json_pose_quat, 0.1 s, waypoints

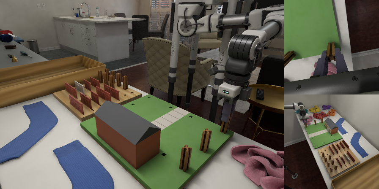R 582 352 84, 0 0 -100, -100 8 0, 17. Base. Camera 1141 483 406, -67 -60 -43, -67 74 0
{"arm": {"position": [0.582, 0.352, 0.084], "rotation": [0.000, 0.677, -0.736, -0.001], "gripper": 0.017}, "base": [0.000, 0.000, 0.000]}

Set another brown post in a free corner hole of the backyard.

{"arm": {"position": [0.582, 0.352, 0.083], "rotation": [0.003, 0.672, -0.740, 0.002], "gripper": 0.032}}
